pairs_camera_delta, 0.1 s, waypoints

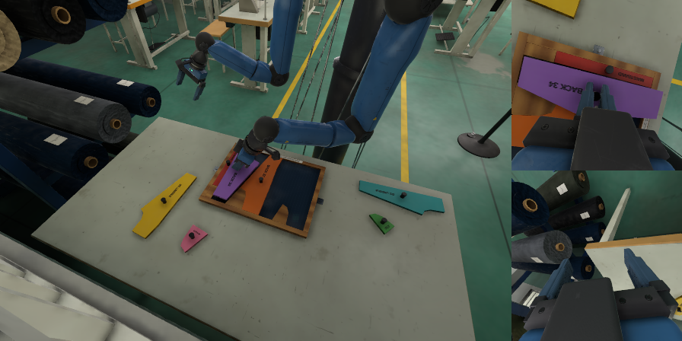R -304 -361 1039, -49 58 66, 74 67 -4, 94. L -67 -22 847, -43 43 79, 30 -76 58, 15. Base. Camera 684, -1 -65 -76

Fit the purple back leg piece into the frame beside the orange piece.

R: position x=+0 y=+0 z=+0 rotation rx=-0.4 ry=+0.5 rz=-0.2 | L: position x=-4 y=+8 z=+4 grip=-15 | base forward=+0 left=+0 turn_left=+0.0
